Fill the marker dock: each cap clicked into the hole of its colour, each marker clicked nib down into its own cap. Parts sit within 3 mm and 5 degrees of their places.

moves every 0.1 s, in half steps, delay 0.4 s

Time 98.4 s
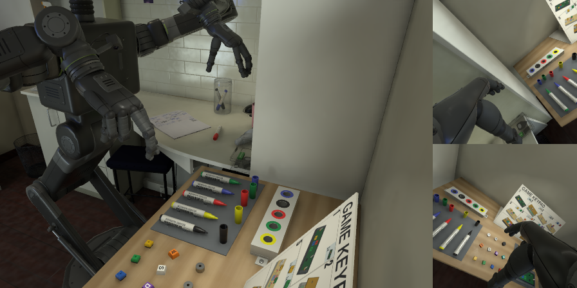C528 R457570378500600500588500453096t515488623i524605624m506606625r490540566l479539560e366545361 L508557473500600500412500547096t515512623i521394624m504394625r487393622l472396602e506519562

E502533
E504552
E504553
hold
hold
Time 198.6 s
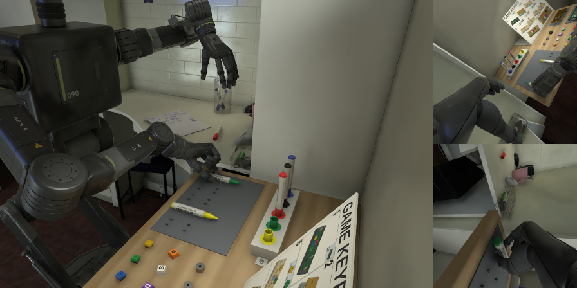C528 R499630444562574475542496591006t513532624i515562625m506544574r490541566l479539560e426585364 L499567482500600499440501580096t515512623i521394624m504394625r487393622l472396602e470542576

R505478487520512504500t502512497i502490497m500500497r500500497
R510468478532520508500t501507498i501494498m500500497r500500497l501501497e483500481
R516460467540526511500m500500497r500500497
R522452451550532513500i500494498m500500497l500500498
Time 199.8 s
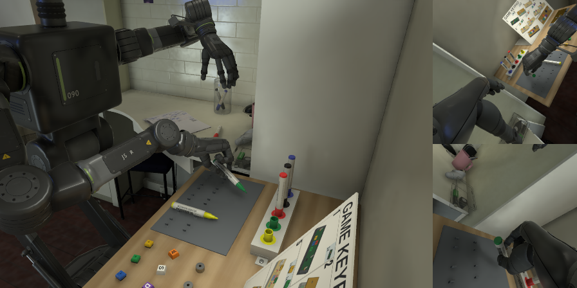C528 R507614427543590505576461552004t514533624i516561625m507544566r490540559l479540553e415586354 L499567482500600499440501580096t515512623i521394624m504394625r487393622l472396602e470542576

R543454401555538515500
R541460407559540515500
R537472413562540516500
R532484424559540515500t500507498i501492498r500501499
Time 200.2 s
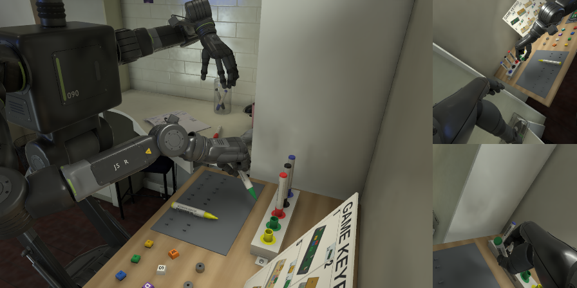C528 R516603410538587530589456515005t514533624i516561625m507545564r490542558l478541552e411583349 L499567482500600499440501580096t515512623i521394624m504394625r487393622l472396602e470542576

R526490436558538516500i501493498
R518502452552534514500i501492498
R513508466543528512500i501493498
R506512480530522508500
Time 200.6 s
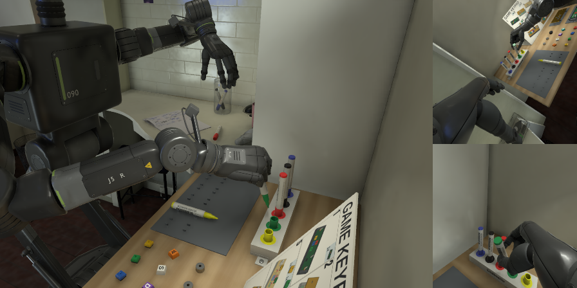C528 R525596392541575553591468475005t514533624i516561625m507545564r490542557l478541552e410582348 L499567482500600499440500580096t515512623i521394624m504394625r487393622l472396602e470542576

R503510488522516505500
R500506496512508501500
R498504496504504500500
hold
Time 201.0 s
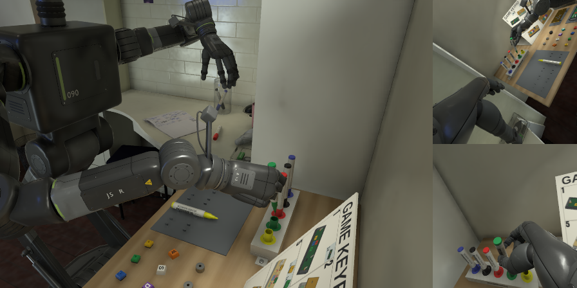C528 R530595382548557566584492446005t513533624i515561625m507545563r490543557l478541552e410586350 L499567482500600499440500580096t515512623i521394624m504394625r487393622l472396602e470542576

hold
hold
hold
hold
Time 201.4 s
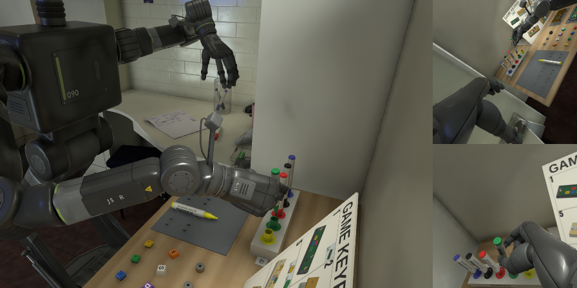C528 R531596381551552568580500440005t513533624i515561625m507545563r490543557l478541552e409588352 L499567482500600499440501580096t515512623i521394624m504394625r487393622l472396602e470542576

R496498500
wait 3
R500508500503500501500
R501518502
R501528502
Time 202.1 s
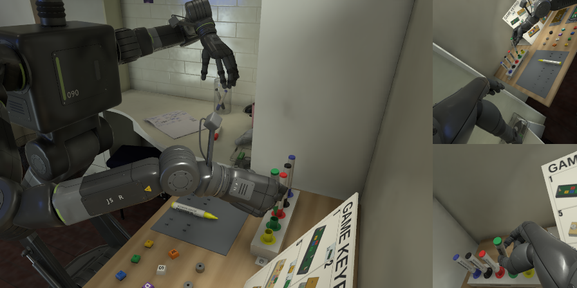C528 R530597381552552568580499440005t513533624i515561625m507545563r490543557l478541552e409589352 L499567482500600499440500580096t515512623i521394624m504394625r487393622l472396602e470542576

R500526500
R499524498e499502498
R497516499e499500498
R497508499500500500500
